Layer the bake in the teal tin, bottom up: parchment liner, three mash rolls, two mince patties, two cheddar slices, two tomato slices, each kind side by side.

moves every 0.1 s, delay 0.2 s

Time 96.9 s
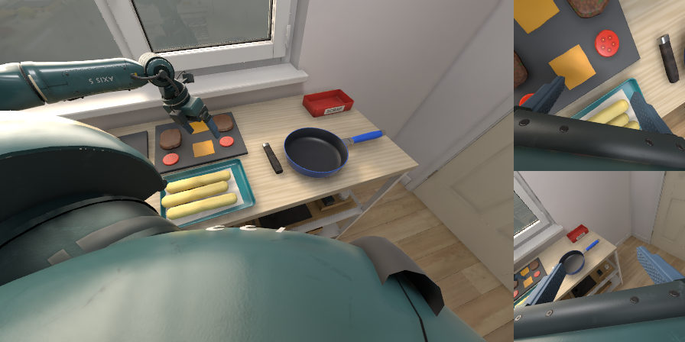C552 R601495249523545586596505472110e616527162 L455599366524596511590482461102e390534308 E531552

L463504514495481505500
L462504514495481505500
L463504514496482505500
L463505514496481505500
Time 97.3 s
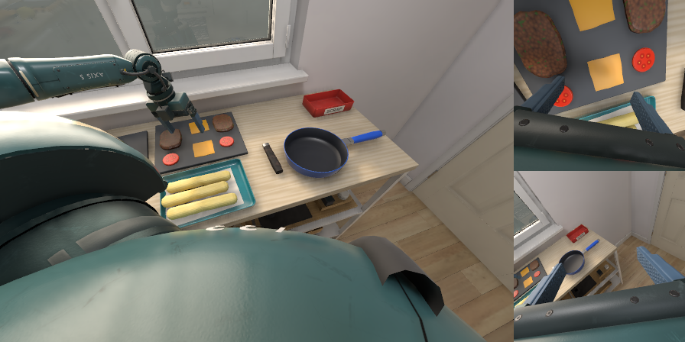C552 R601495249523545586596505472110e616527162 L439600372514599509598487488102e389532307 E531552

L463509514495481505500
L464514514495482505500
L469523512496485505500
L476530508498488504500
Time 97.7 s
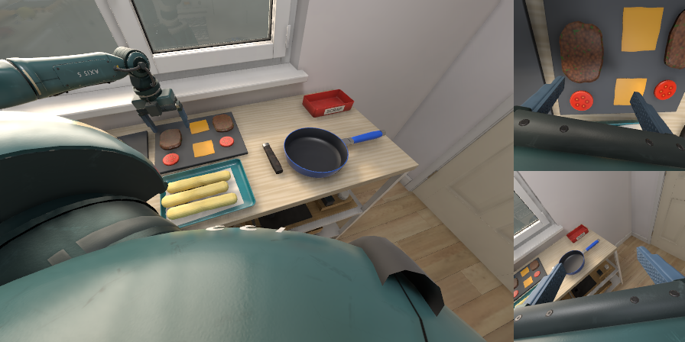C552 R601495249523545586596505472110e616527162 L423603378505600505599494516102e390534308 E531552

L487530504499493502500
L495523502500497501500
L499512501
hold
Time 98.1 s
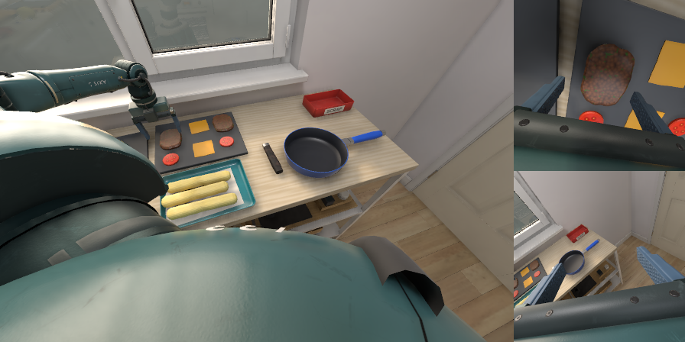C552 R601495249523545586596505472110e616527162 L413613381500600502594499533102e392539311 E531552

hold
hold
L504500501500502500500
L507500503500504500500
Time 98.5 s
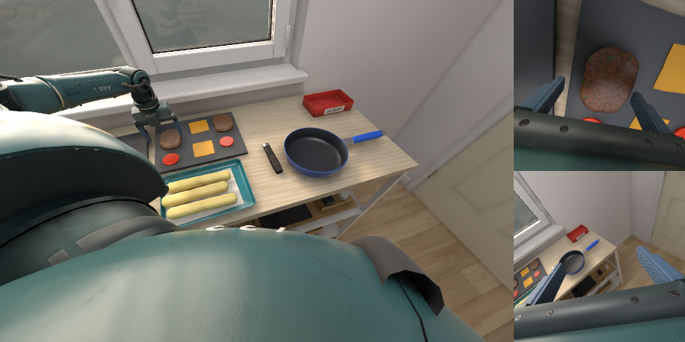C552 R601495249523545586596505472110e616527162 L413616381499600502594500533102e393540312 E531552

L508500503500504500500
L506500503500503500500
hold
hold
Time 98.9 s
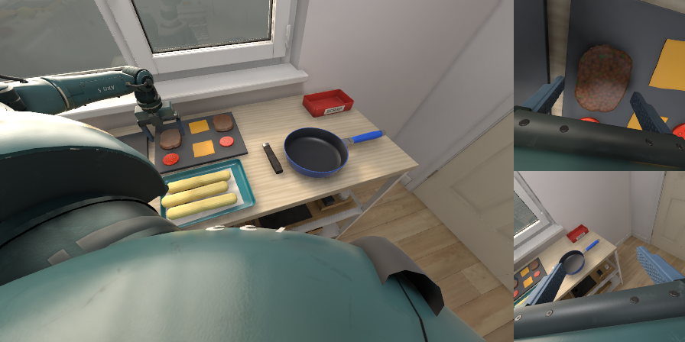C552 R601495249523545586596505472110e616527162 L415617382499600502596500529102e393541313 E531552

L500500500
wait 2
L500502500500501500500
L500504500
L500505500500501500500
L500505500500501500500
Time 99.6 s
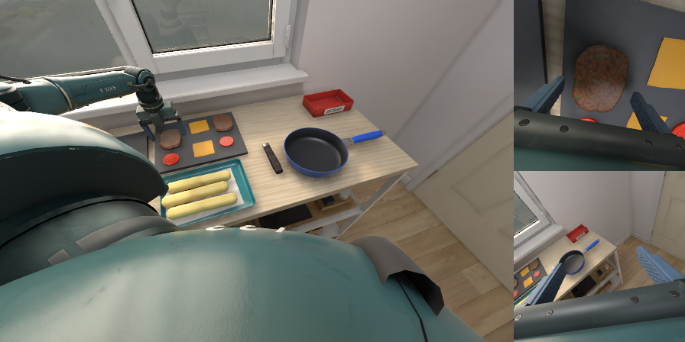C552 R601495249523545586596505472110e616527162 L416617383500600502596500528102e394542313 E531552

L500506500
L500506500
L500506500
L500506500
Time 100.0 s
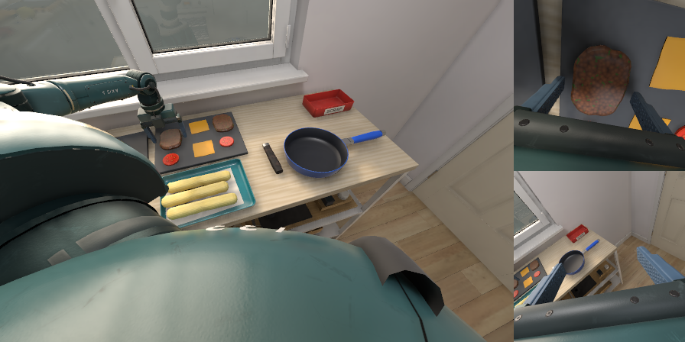C552 R601495249523545586596505472110e616527162 L416619383500600502596500527102e394543313 E531552

L500506500
L500506500
L500506500
L500500500
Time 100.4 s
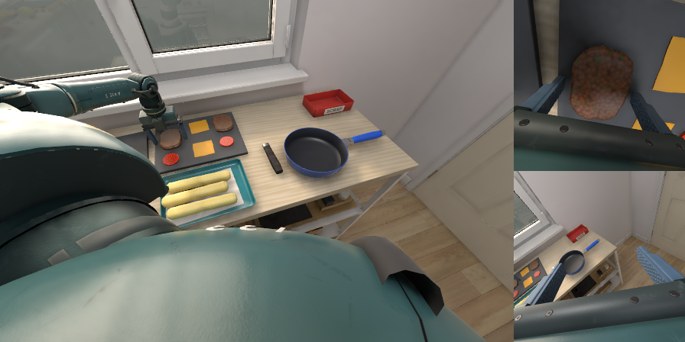C552 R601495249523545586596505472110e616527162 L416622383500600502596500527102e395544314 E531552

hold
hold
hold
hold
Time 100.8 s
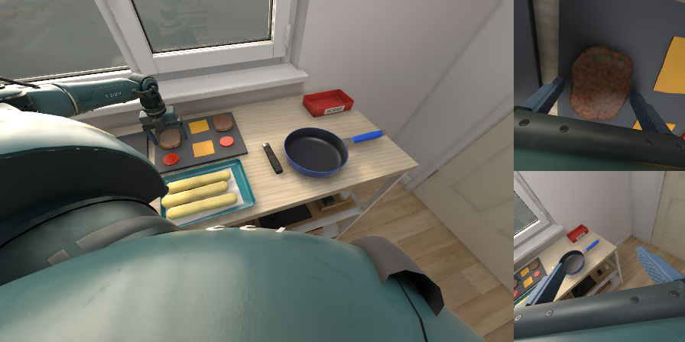C552 R601495249523545586596505472110e616527162 L416622383499600501596500527102e395544314 E531552

hold
L500501500
L500502500500500500460
L500502500500500500460
L502502501500500499463
hold
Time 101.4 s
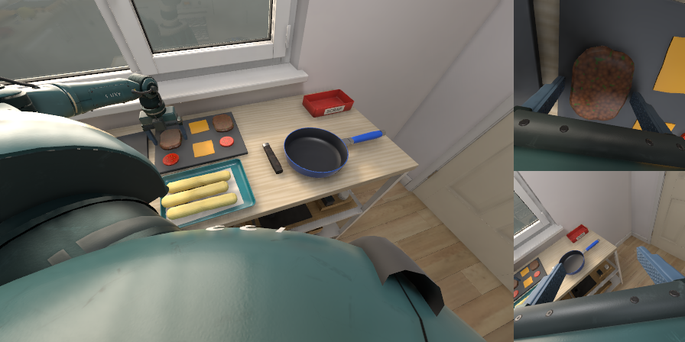C552 R601495249523545586596505472110e616527162 L416622383499600502596501527097e395544314 E531552

hold
hold
L501502500
hold
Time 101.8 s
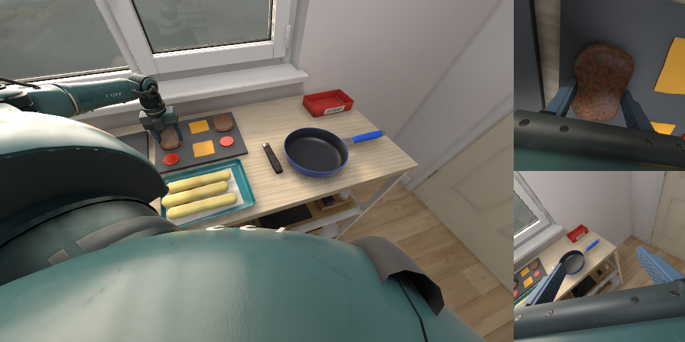C552 R601495249523545586596505472110e616527162 L416622383499600501596500527062e395544314 E531552

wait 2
L502493498
L503484496
L503471493
L504464488
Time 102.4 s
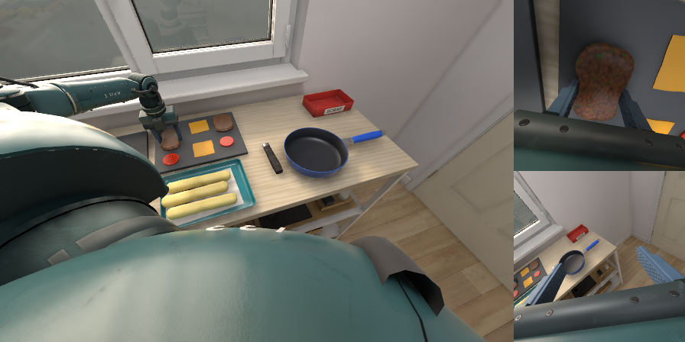C552 R601495249523545586596505472110e616527162 L416620382500600501596500527061e395544313 E531552

L508463479499500500500
L513468470497500499500
L517479460496499499500
L520490452495499499500
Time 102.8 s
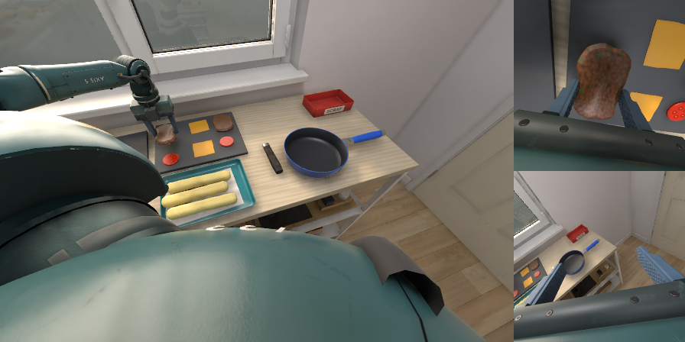C552 R601495249523545586596505472110e616527162 L419606376500600501596500527061e391536309 E531552

L521497448495499498500
L522499449495499498500
L522500448494499498500
L522500448494499498500
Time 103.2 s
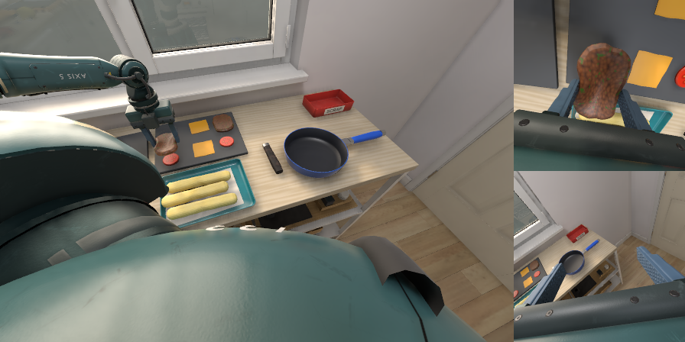C552 R601495249523545586596505472110e616527162 L427602356502600496596500528061e387525301 E531552

L522500448494499498500e496487486
L522500448494499498500
L521501451495499498500
L518505456495499498500
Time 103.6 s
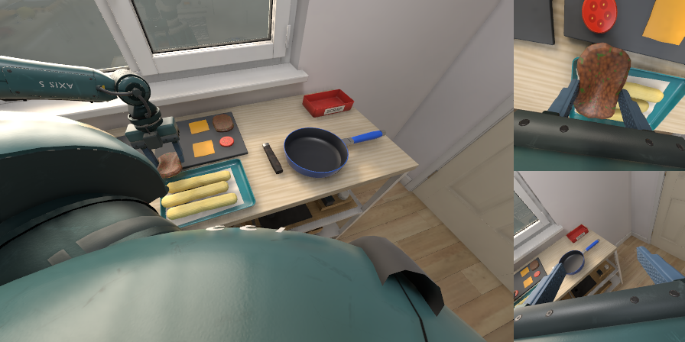C552 R601495249523545586596505472110e616527162 L436602335504599488596500529061e385518295 E531552

L514515468
L508523482498499499500
L504524493
L501521498
